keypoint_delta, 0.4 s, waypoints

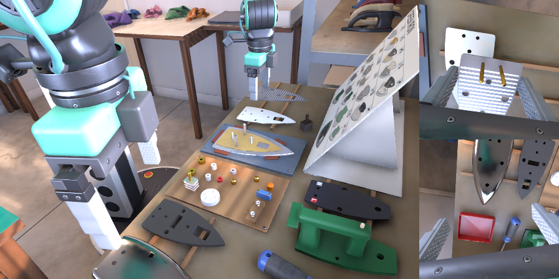R -109 213 214, 0 100 0, 17 0 99, 110. L 110 375 754, -1 100 0, 51 0 86, 80. Base. Camera 1254, -6 58 81, 99 11 0

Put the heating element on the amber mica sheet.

R500500500500500500500501500 L413495372494501496503500502 B500500500
